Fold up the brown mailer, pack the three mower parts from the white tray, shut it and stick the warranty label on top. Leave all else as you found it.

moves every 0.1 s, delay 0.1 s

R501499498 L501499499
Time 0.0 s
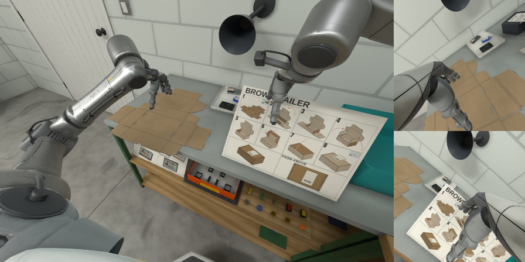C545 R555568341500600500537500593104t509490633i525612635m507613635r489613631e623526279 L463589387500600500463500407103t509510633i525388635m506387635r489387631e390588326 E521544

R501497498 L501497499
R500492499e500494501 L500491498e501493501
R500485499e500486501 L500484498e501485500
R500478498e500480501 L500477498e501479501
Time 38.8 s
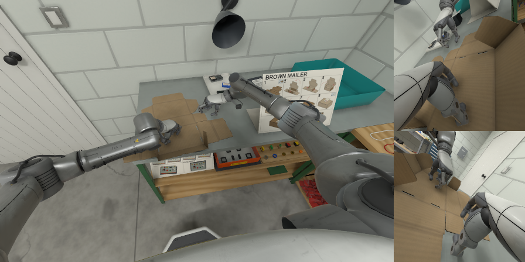C552 R515659406470595501405470502029t515520622i516582623m507547580r489543572e583593331 L470665369501600501440501420028t515480622i516418623m507453580r489457572e390603288 E487551

hold
Lt500500502
hold
R500501501
hold
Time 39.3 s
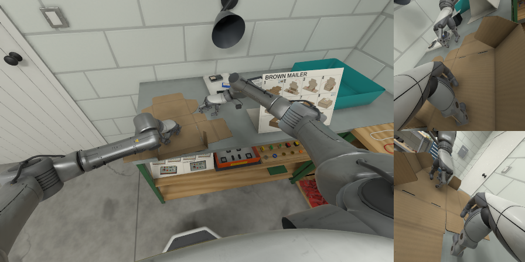C552 R515659407470595501405470503029t515520622i516582623m507547580r489543572e583593331 L469665369501600501440501420028t515480622i516418623m507453580r489457572e390603289 E487551

hold
Lt500501502
hold
R500501500 Li500498502
R496505502499499500500
R491510504499497499500
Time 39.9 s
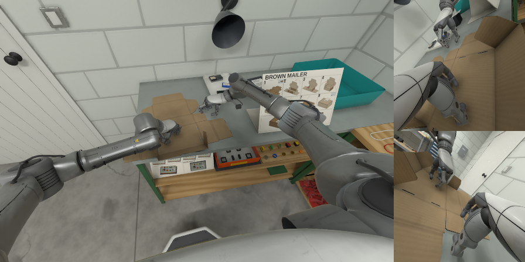C552 R515660407470595501405470503029t515520622i516582623m507547580r489543572e581593332 L469665369501600501440501420028t515480622i516418623m507453580r489457572e390603289 E487551

R487511503
R486509501500498499500
R488505499
R490502497
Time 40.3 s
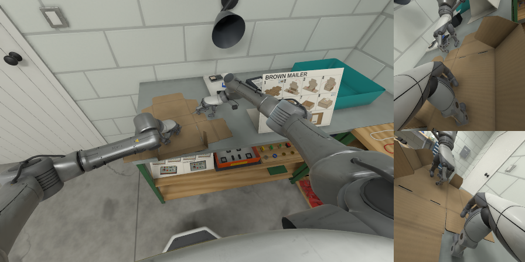C552 R509664408471596499404471499029t515520622i516582623m507547580r489543572e571593334 L470665369501600501440501420028t515480622i516418623m507453580r489457572e390603289 E487551

R494500497 Lt500501503
hold
hold
R499500499 Lt500502503
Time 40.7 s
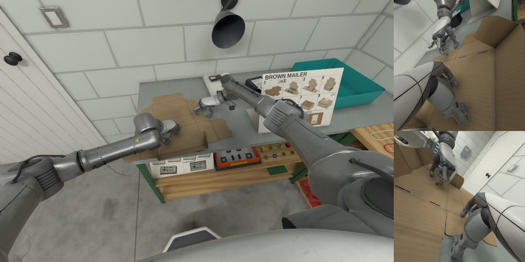C552 R508664407471596499404471499030t514518622i516582623m507547580r489543572e571593334 L469665369500600501440501420028t515480622i516418623m507453580r489457572e390603289 E487551

Rt500502500
hold
Rt500503500
R498496499 Li500498503
R497490499t501504500
R497486499
R496484498t501506500
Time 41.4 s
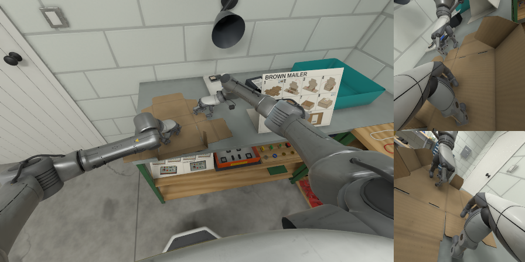C552 R507661407471596499404471499031t514517623i516582623m507547580r489543572e574593334 L469665369500600501440501420028t515480622i516419624m507453580r489457572e390602289 E487551

R493482497e508492502
R489480497t501506499e507491503 Li500497502
R485480496t501507499e504493503 Lt500502502
R482481495t501508499
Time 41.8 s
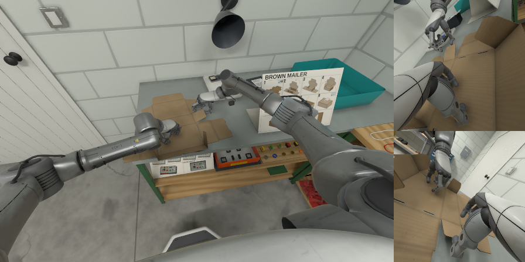C552 R503652406472596499404472499031t514517622i516582623m507547580r489543572e578589335 L469664369500600501440501420028t515480623i516419624m507453580r489457572e390602289 E487551

R479485494t501508499
R476489493t501508499
R475494493t501506500
R474498493t500503501
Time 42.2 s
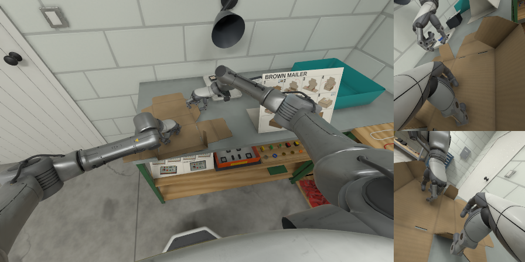C552 R495646404472596499404472499023t516525621i516582623m507547580r489543572e578588336 L469664369500600501440501420028t515480622i516418624m507453580r489457572e390602289 E487551

R475504493t500499501
R476510493t499497501 Li500497501
R478516494t499495502 Lt499503501
R479523494t498492503e480509499
